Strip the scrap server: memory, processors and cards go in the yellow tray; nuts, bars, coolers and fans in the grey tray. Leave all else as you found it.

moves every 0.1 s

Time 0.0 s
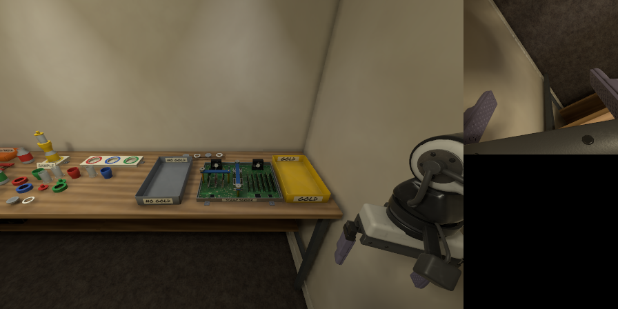C531 R566588292500600500405500531110e579549205 E518531

hold
Re503505502
Re508513505
hold
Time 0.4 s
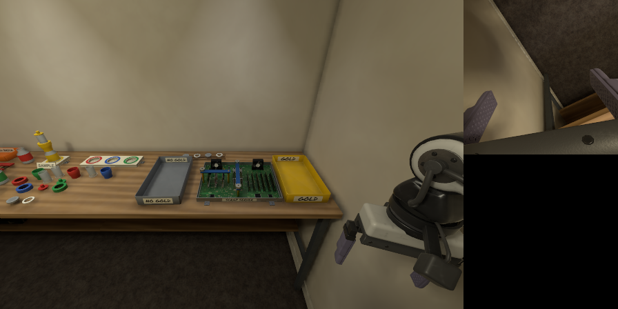C531 R566588292500600500405500531110e581551205 E518531

Re505508503
hold
hold
hold
B502500501
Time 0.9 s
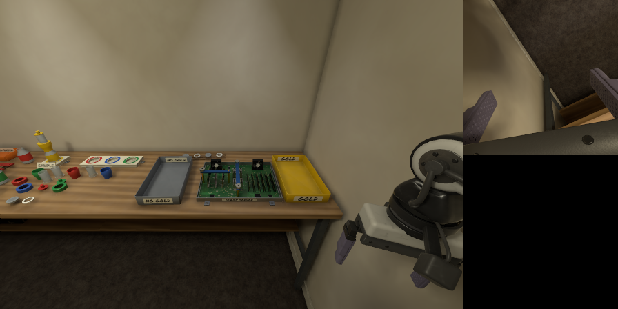C531 R566588292500600500405500531110e582553206 E518531

B508500504
B519500509
B531500515
B543500521
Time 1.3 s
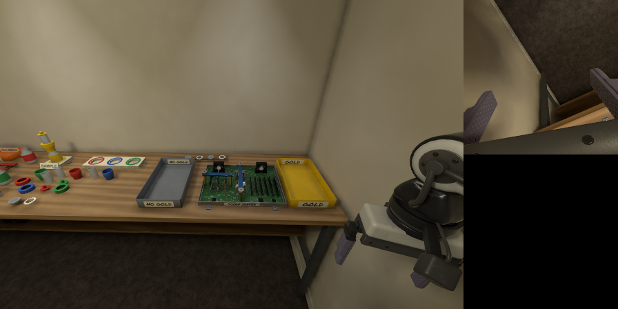C531 R566588292500600500405500531110e581553204 E518531

B552500526
B560501530
B566501533
B570501535
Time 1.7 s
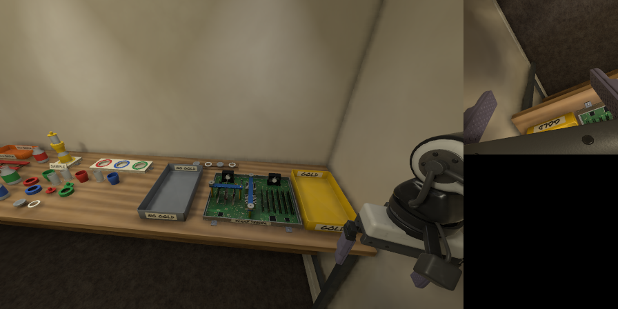C531 R566588292500600500405500531110e581553202 E518531

B572501536
B571502536
B569502535
B565501533
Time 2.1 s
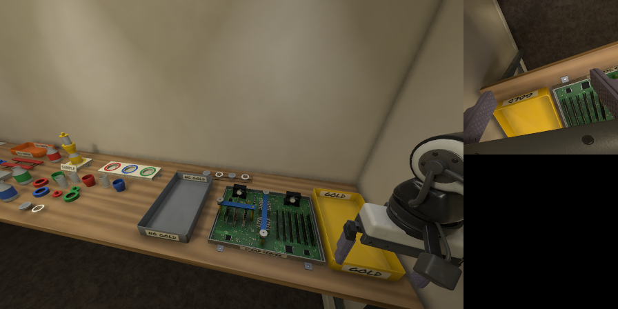C531 R566588292500600500405500531110e581553202 E518531

B559500530
B551500526
B542501521
B531501516
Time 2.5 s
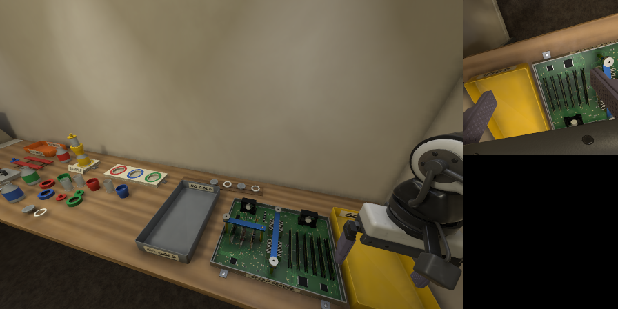C531 R566588292500600500405500531110e581553204 E518531

B519500510
B508499504
hold
hold
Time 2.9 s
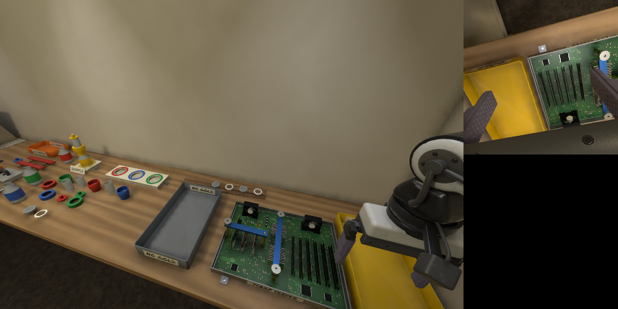C531 R566588292500600500405500531110e582553206 E518531

hold
hold
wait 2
E497503
E481521
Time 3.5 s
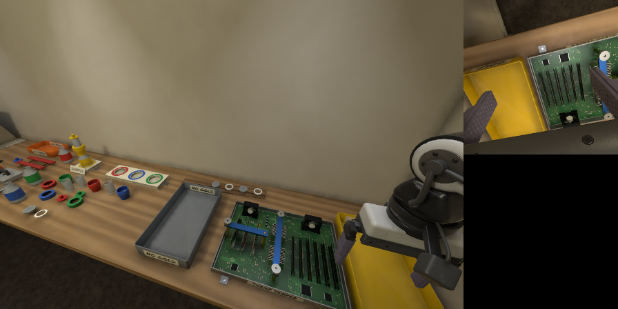C531 R566588292500600500405500531110e582553206 E518531

E456550
E432577
E422588
E434575
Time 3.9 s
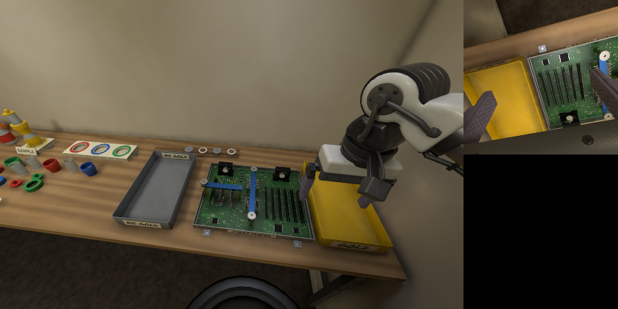C545 R550583306500600500401500510110e584547226 E506545

hold
hold
hold
hold
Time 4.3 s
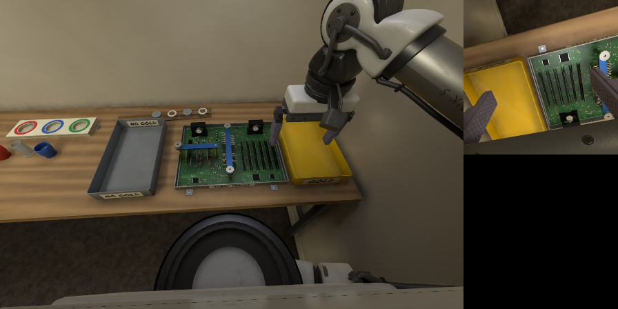C554 R539579315500600500400500496110e584544240 E498554

hold
hold
hold
R494506502500506500494
R488512504500513500487
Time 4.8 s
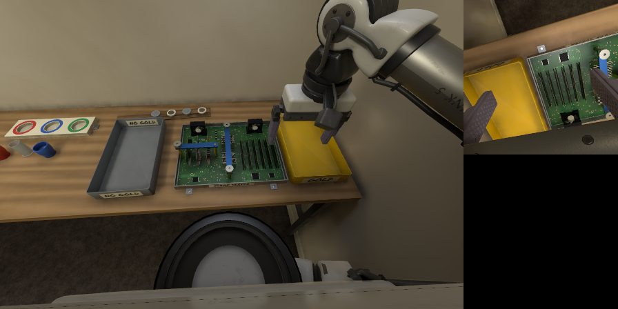C554 R537581315500600500400500501110e584544241 E498554

R484517505500518500500
R483518505500519500480
R483519505500519500500
R482519506500520500485e499495513
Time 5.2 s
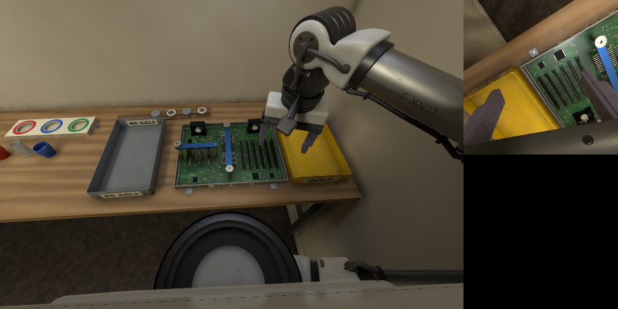C554 R530588317500600500404500527083e582539244 E498554

R482519506500520500500e502503518
R482519506500520500493e505511522
R482518506501519500500e505513523
R482518506501520500492e504512523
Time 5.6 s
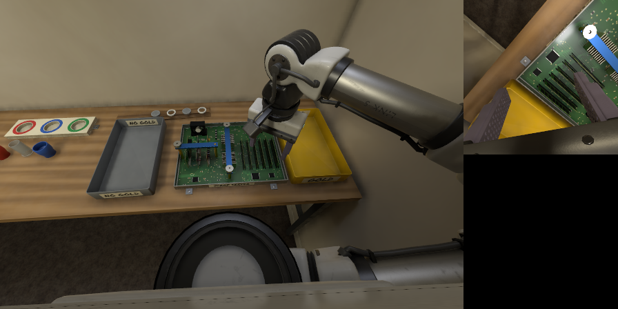C554 R523595320500600500415500552068e583542252 E498554

R482518506500520500500e501504521
R483519506500520500493e498499519
R483518506500520500500e499502520
R482518505500520501493e500509523
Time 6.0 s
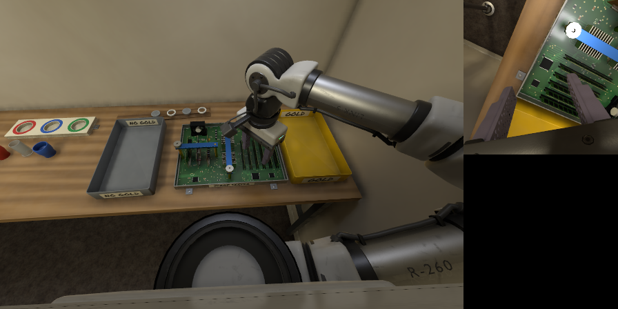C554 R516603322500600500433500574054e583543261 E498554

R482519506500519501500e498506523
R482519506501519500493e495500522
R482518506501520500500e495504524
R482518506500520500494e497511526
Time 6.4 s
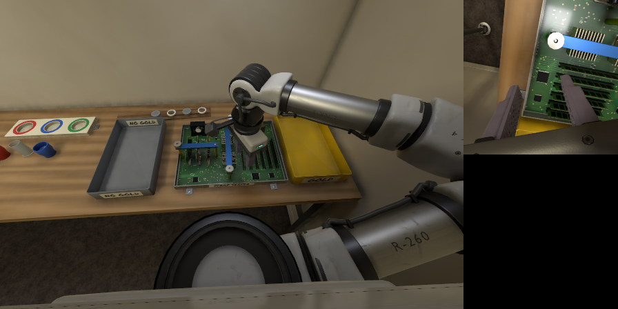C554 R508611324500600500455500589040e582545270 E498554

R483519506500520500500e496511526
R483519506500520500500e493502523
R483519505501520500500e491497521
R485520505501519500500
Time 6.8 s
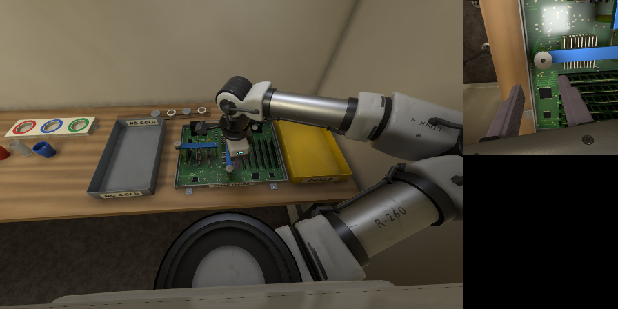C554 R501618327500600500481500598040e579547280 E498554

R489519504500515500500
R493516503500510501500
R497510501500505501500
hold
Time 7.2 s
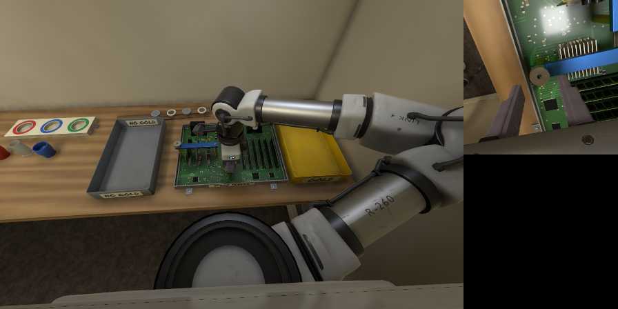C554 R499624327500600500494500600040e577548285 E498554

hold
hold
R499507500
R498514499
R498518499
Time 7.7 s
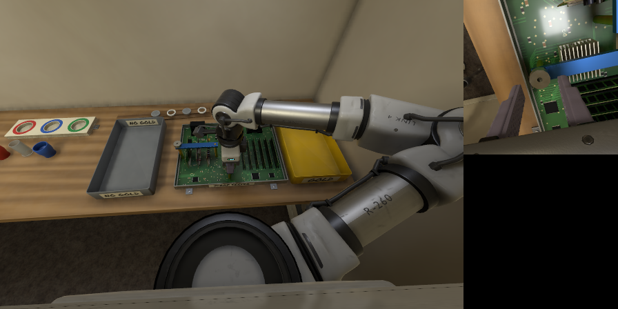C554 R498627327499600500494500600040e577549286 E498554

R499517500
R500514500
R500510500
R500505500
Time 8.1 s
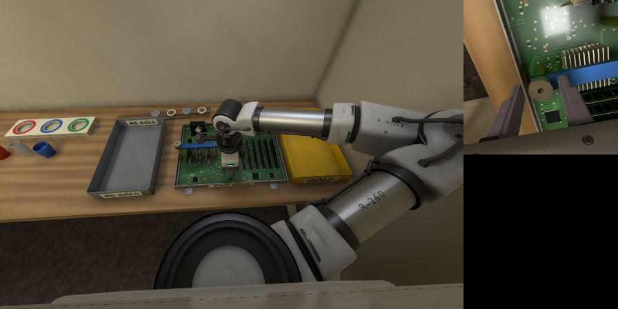C554 R498632327499600500493500600040e577551288 E498554

hold
R500500500500501500500
R500500500500501500479
hold
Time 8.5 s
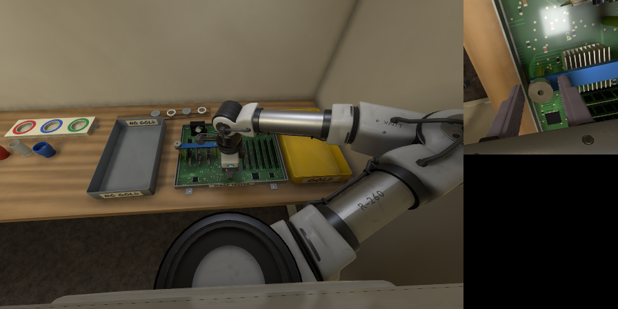C554 R498633327499600500494500600040e577552288 E498554

hold
hold
hold
hold
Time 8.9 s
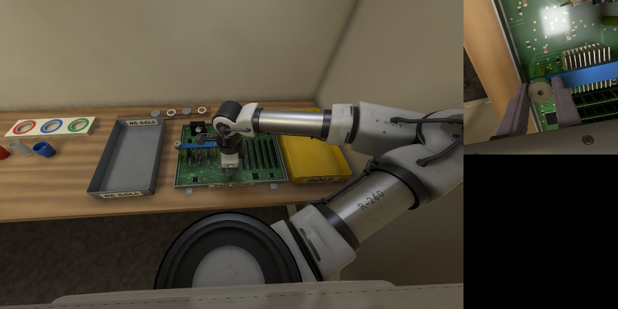C554 R498633327499600500494500600026e577552288 E498554

hold
hold
R500500500500477500493
R500500500500453500500
R500500500500440500504
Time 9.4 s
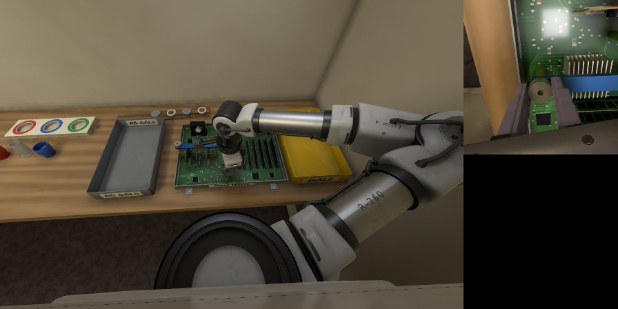C554 R498633327499600500465500594026e578553288 E498554

R500500500500440500500
R501500500500440500500
R501500500501439500500
R501500500501439500500
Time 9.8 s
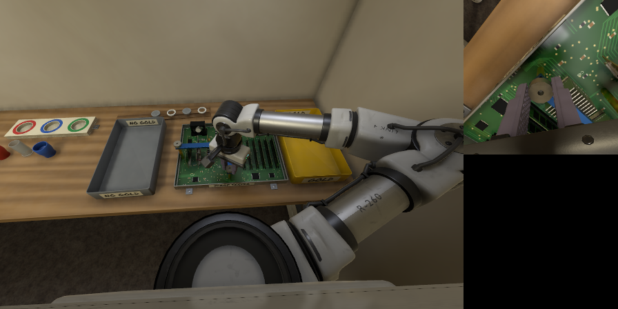C554 R498633327500600500407500537026e578556288 E498554

R500500500500440500500
R501500500500440500500
R501500500500439500500
R501500500500439500500
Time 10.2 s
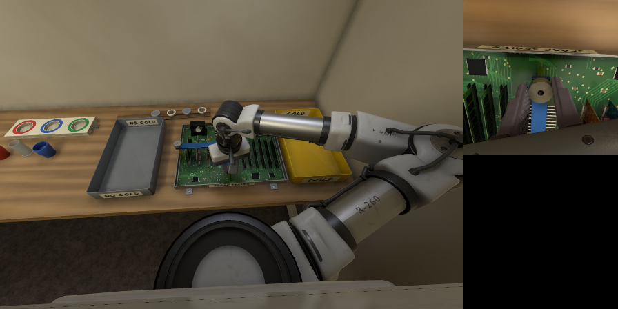C554 R498633327499600500410499456026e579559288 E498554

R501500500500444500510
R501500500500463500508
hold
R501500500500497500500
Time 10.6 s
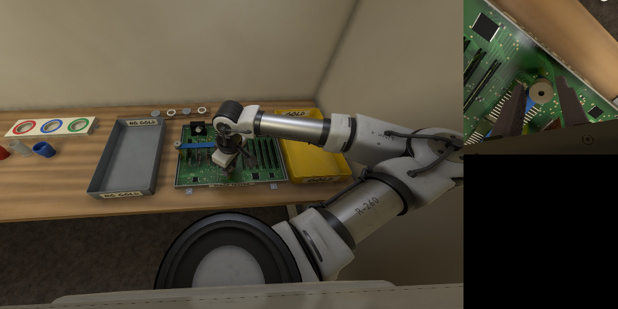C554 R498633327499600500445500416036e579561288 E498554

hold
hold
hold
hold
R500500500500523500500
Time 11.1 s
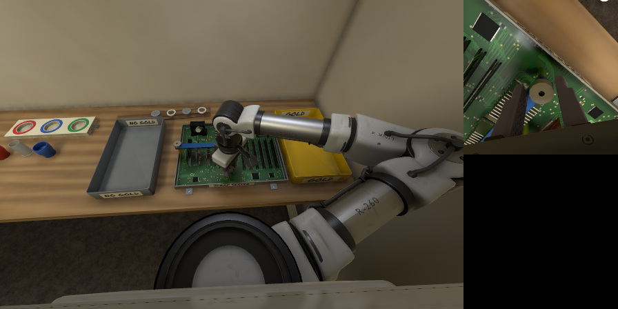C554 R498633327499600500444500417034e579561288 E498554

R500500500500546500500
R500500500500559500500
R500500500500560500500
R499500500500560500500
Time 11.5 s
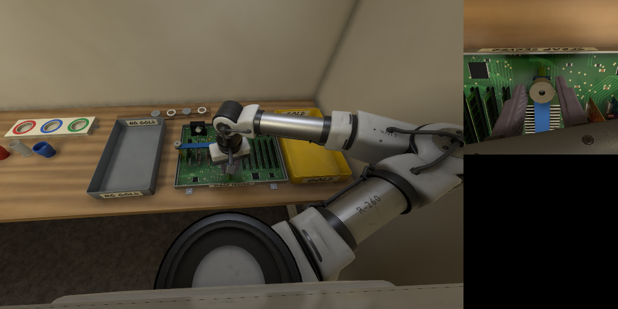C554 R498633327500600500402500482034e579558288 E498554

R499500500500560500500
R500500500500560500500
R500500500500560500500
R500500500500560500500
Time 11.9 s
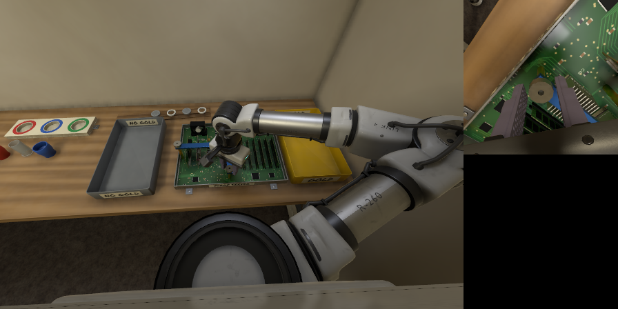C554 R498633327500600500420500560034e578555288 E498554

R500500500500560500500e499495500
R500500500500560501500
R500500500500560501500
R500500500500561500500
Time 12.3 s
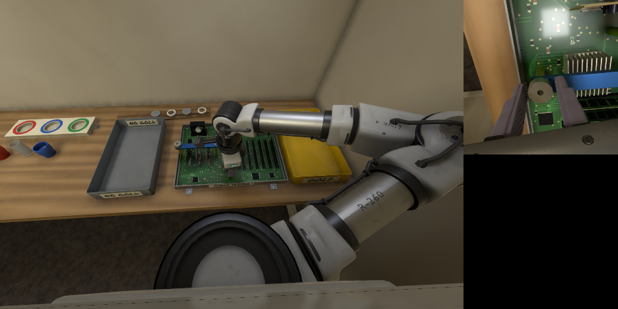C554 R498633327499600500491500600034e577552288 E498554

R500500500500561500500
R500500500500560500500
R500500500500560500500
R500500500500560500500e497492500
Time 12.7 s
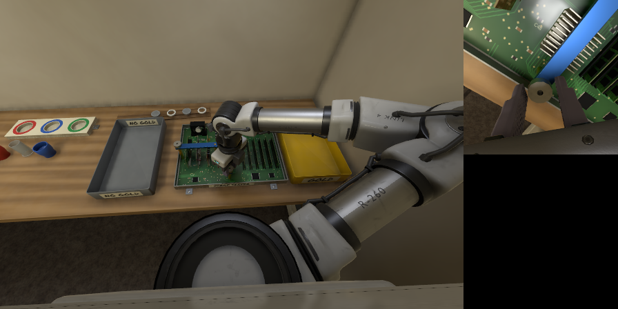C554 R498633327500600500568500574034e576548288 E498554

R500500500500560500500e502505500
R500500500500560500500e505513500
R500500500500560500500
R500500500500560500500
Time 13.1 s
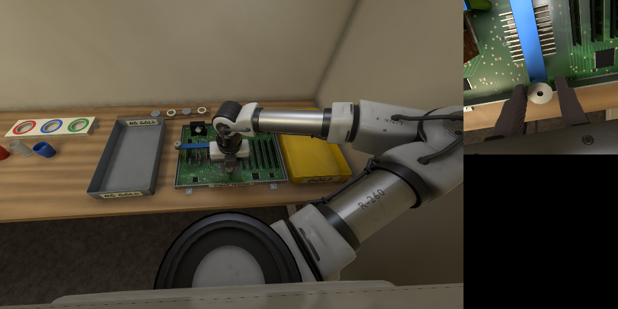C554 R498633327500600500600500500034e577550288 E498554

R500500500500560500500
R500500500500560500500e497493500
R500500500500560500500e502509501
R500500500500560500500e504512501
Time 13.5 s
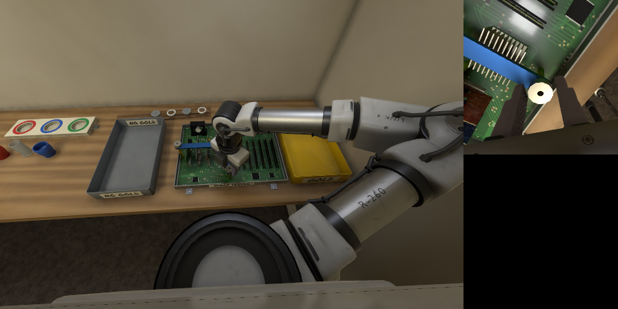C554 R498633327500600500567500426034e576548288 E498554

R500500500500560500500
R500500500500560500500
R500500500500556500500e497492500
R500500500500537500500
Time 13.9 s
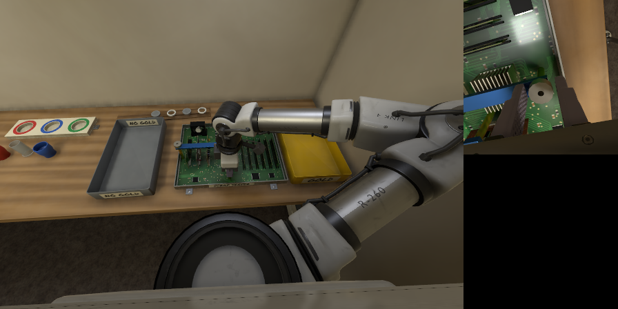C554 R498633327500600500495500400034e576548288 E498554

hold
R500500500500503500500
R500500500500500500485
hold
hold
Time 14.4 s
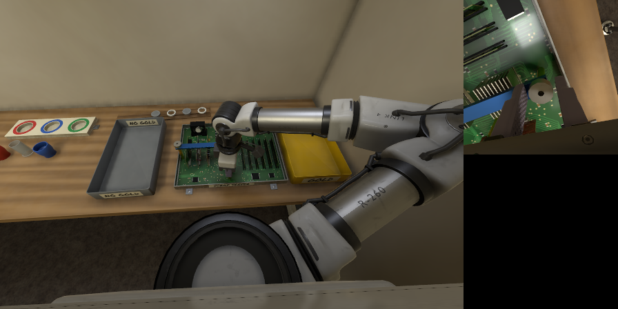C554 R498633327500600500489500401034e576547288 E498554

hold
hold
hold
hold
hold
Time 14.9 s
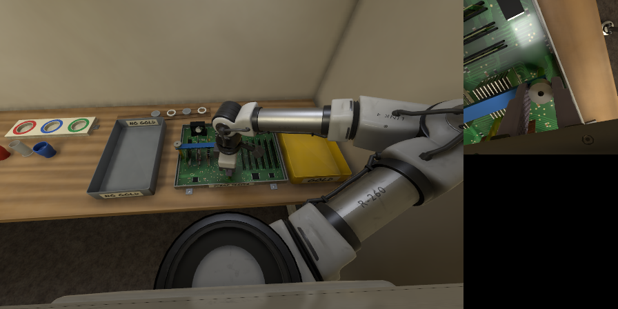C554 R498633327500600500489500401026e576547288 E498554

R500500500500477500504
R500500500500454500500
R500500500500441500500
R500500500500440500500
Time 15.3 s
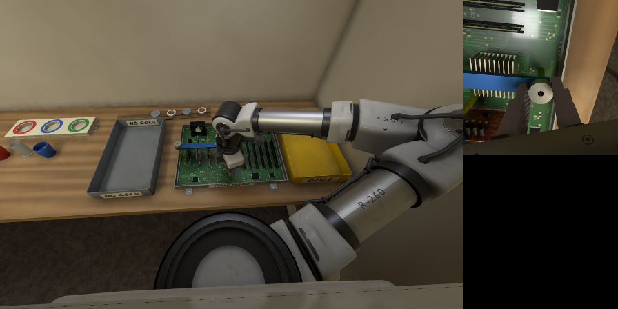C554 R498633327500600500547500412026e576549288 E498554

R500500500500440500500
R500500500500440500500
R500500500500440500500
R500500500500440500500
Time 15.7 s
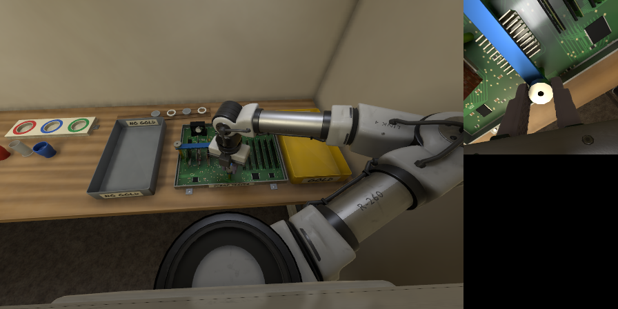C554 R498633327500600500597500476026e577553288 E498554

R500500500500440500500
R501500500500440500500
R501500500500440500500
R501500500500440500500
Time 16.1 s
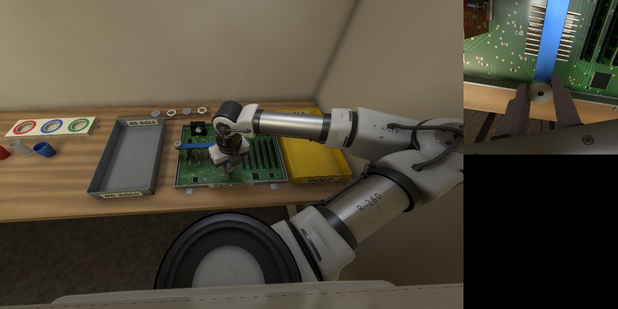C554 R498633327499600500583501555026e578556288 E498554

R501500500500440500500
R501500500500440500500
R501500500500440500500
R501500500501440500500
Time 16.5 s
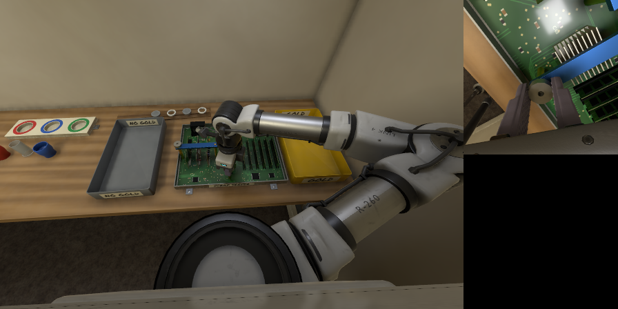C554 R498633327499600500516500599026e579558289 E498554

R501500500501440500500
R501500500500440500500
R502500500500440499500
R502500501501440500500
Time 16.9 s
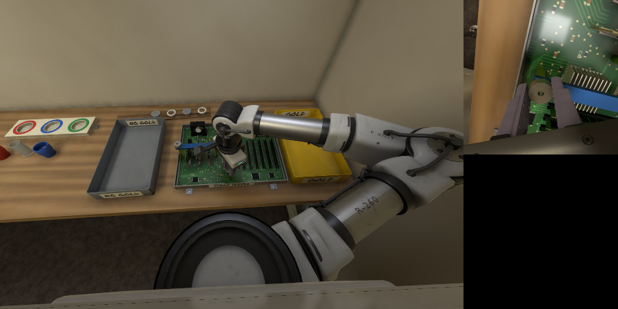C554 R498633327499600500438500578026e579561289 E498554

R501500501501440500500
R501501501501440500500
R501501501501440500500
R501501501501440500500
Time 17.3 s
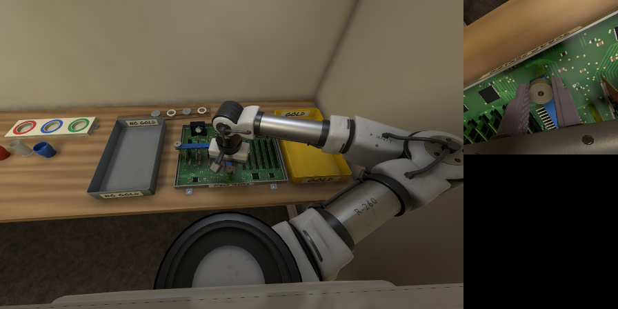C554 R498633327499600500400499507026e580563289 E498554

R501501501501440500500e500509500
R501501501500440500500
R501501501500440500500
R501501501501444500510
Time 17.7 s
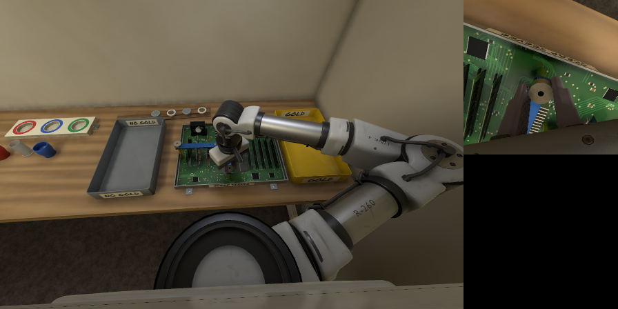C554 R498633327499600500427499431026e580565289 E498554

R501501501501463500508
R501501501500484500500
hold
hold
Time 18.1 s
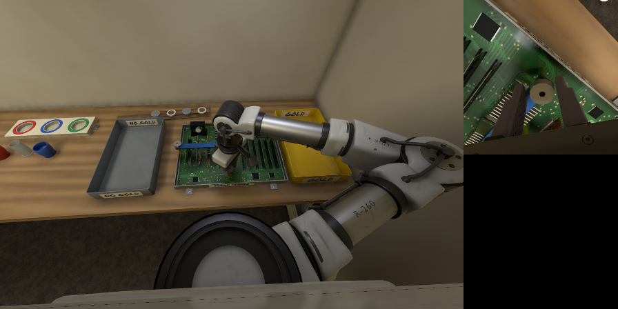C554 R498633327499600500445499416034e580566288 E498554

hold
hold
hold
R500500500500523500500
R500500500500546500500
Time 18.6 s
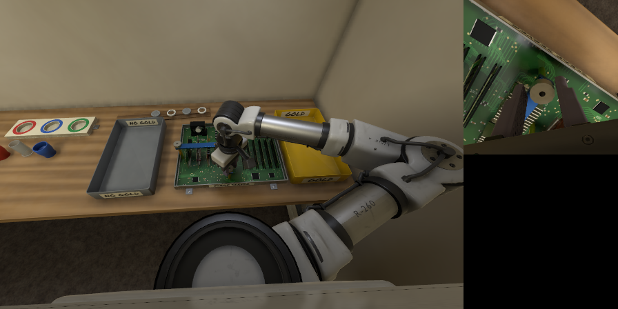C554 R498633327499600500430499428034e580566288 E498554

R500500500500559500500
R499499500500560500500
R499499500500560500500e499497501
R500500500500560500500
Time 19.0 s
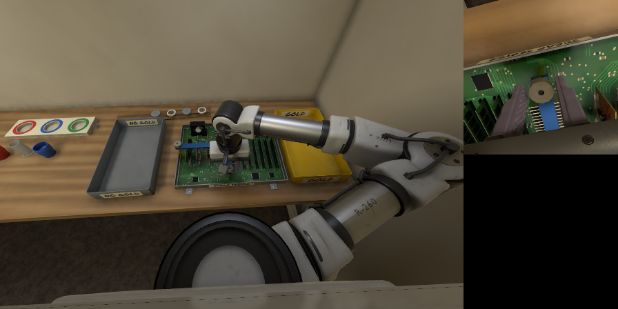C554 R498633327500600500400500503034e580563289 E498554

R500500500500560500500
R500500500500560500500
R500500500500560500500
R500500500500560500500e500498500
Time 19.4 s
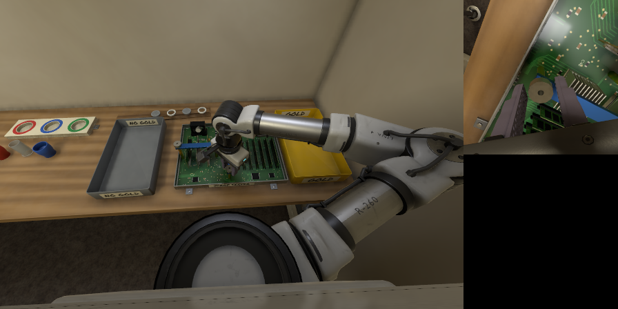C554 R498633327500600500435500576034e579561289 E498554

R500500500500560500500
R500500500500560500500
R500500500500560500500
R500500500500560500500
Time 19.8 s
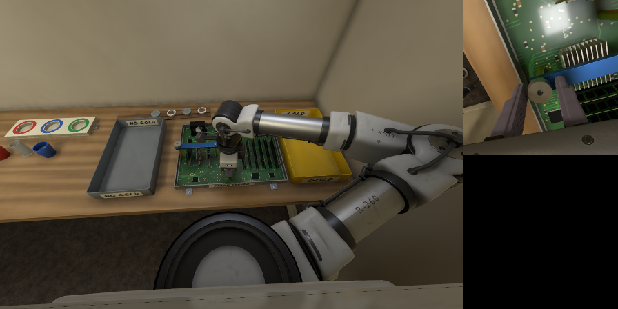C554 R498633327500600500512500599034e579559289 E498554

R500500500500560500500
R500500500500560500500e500496499
R500499500501560500500
R500500500501560500500
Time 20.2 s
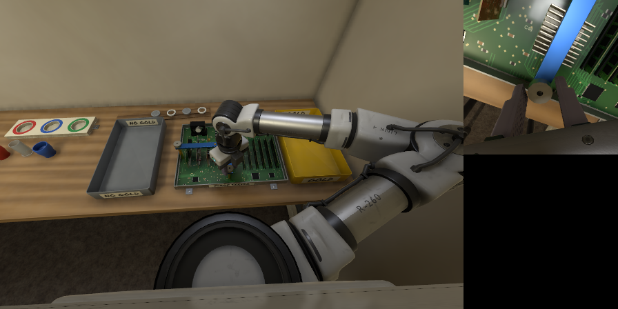C554 R498633327500600500581500558034e578557288 E498554

R500500500500560500500
R500500500500560501500
R500499500500560500500e500495499
R500500499500560500500
